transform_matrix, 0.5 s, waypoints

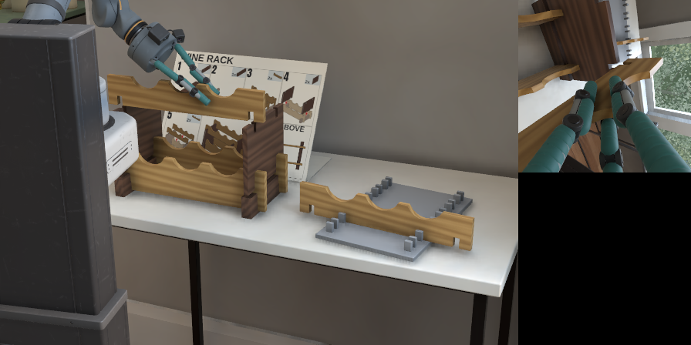R 493 -116 255, -14 -79 -60, 40 -60 69, 20. Base. Camera -1254 -669 786, 90 23 -36, 24 -97 -1
matrix: 0.906 0.400 -0.138 0.493 0.145 -0.600 -0.787 -0.116 -0.398 0.693 -0.602 0.255; gripper: 0.020
base: 0.000 0.000 0.000

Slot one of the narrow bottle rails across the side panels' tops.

matrix: 0.908 0.394 -0.145 0.493 0.136 -0.603 -0.786 -0.118 -0.397 0.694 -0.601 0.249; gripper: 0.000
base: 0.000 0.001 0.000
